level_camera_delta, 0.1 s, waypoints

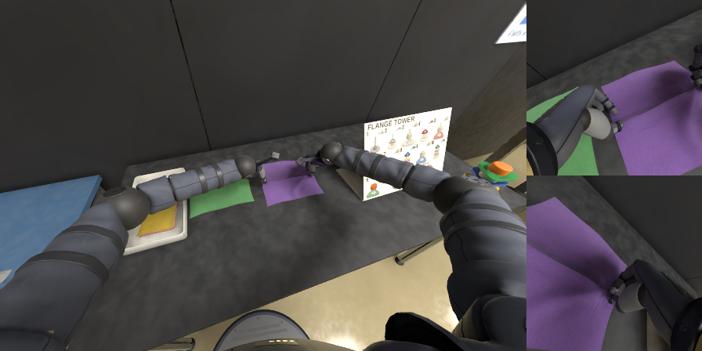R 209 562 554, 9 100 -1, -19 2 98, 0, tips 15 39 123, 17 53 124, 6 45 62, -10 43 56, -22 41 51. L 7 553 514, 37 93 5, 19 -2 -98, 5, tips 15 -32 124, 15 -61 125, 7 -43 73, -10 -41 64, -21 -39 58. Base. Head -8 46. Camera 581, 0 72 69, 100 0 0

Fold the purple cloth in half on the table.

R500491500500500500500t502512496i502490495m500500500r500500500l500500500 L504490501500500500521t499517501i499483501m499500501r500500501l500500500 B500500500 E504500
